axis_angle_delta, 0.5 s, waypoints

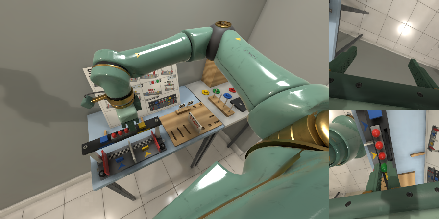R 417 -91 182, 0 0 -100, 99 -17 0, 13. L 474 338 249, 0 0 -100, 0 100 0, 110. Base. Camera 154 -46 532, 54 -39 -74, -58 -81 0

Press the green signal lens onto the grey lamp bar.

right position: 0.1 -0.1 -1.0; rotation: 0.11 0.80 -0.59 0.2; gripper: 0.0
left position: 0.0 0.0 0.1
base: 0.0 0.0 0.0
